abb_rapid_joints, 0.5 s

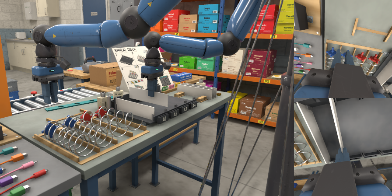R joints -44 19 80 0 -99 44, 418 109 951, 0 0 -100, 1 -100 0, 3. L joints 28 39 49 0 -89 -27, 590 481 971, 0 0 -100, 1 -100 0, 17. Torso joints 830. Base. Camera -222 920 1219, 61 -74 -27, -77 -64 1
T_ROB_R: MoveAbsJ [-44.0,18.5,80.3,-0.1,-99.0,43.6], vmax, fine, tool0;
T_ROB_R: g_MoveTo 2.8;
T_ROB_L: MoveAbsJ [27.5,39.5,49.4,-0.1,-88.9,-27.0], vmax, fine, tool0;
T_ROB_L: g_MoveTo 16.9;
Set_torso [830.1];
Set_base [0.0,0.0,0.0];

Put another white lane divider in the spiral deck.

T_ROB_R: MoveAbsJ [-43.5,19.0,78.6,-0.1,-97.6,43.4], vmax, fine, tool0;
T_ROB_R: g_MoveTo 0.0;
T_ROB_L: MoveAbsJ [27.5,39.5,49.2,-0.1,-88.8,-27.0], vmax, fine, tool0;
Set_base [0.0,-0.1,0.0];
